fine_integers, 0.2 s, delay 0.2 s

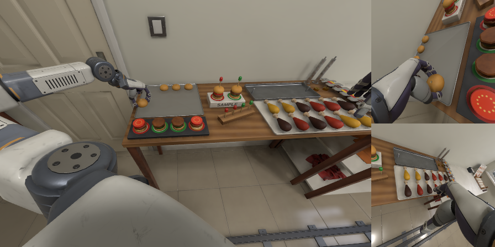R 613 -147 264, 0 0 -100, 100 0 0, 96, tips 15 -12 123, 21 106 124, 4 106 125, -13 107 122, -28 104 102. L 385 532 84, 0 1 -100, -100 6 0, 47, tips 15 -14 124, 24 -76 125, 6 -76 125, -10 -42 59, -21 -40 54. Base. Head 38 47. Camera 113 49 473, 54 42 -73, 61 -79 0
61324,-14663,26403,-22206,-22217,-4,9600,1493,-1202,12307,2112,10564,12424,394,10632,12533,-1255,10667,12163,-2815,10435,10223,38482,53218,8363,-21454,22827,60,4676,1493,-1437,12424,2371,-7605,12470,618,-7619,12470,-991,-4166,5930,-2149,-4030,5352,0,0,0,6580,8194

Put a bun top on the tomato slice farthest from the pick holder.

61318,-14669,26392,-22213,-22221,-2,9600,1492,-1200,12307,2112,10562,12425,393,10631,12533,-1256,10666,12164,-2815,10434,10224,31005,46878,8638,-21482,22884,8,3127,1543,-1978,12401,2371,-7307,12570,618,-7251,12434,-1044,-4121,5990,-2073,-4027,5404,2,-3,0,6580,8194
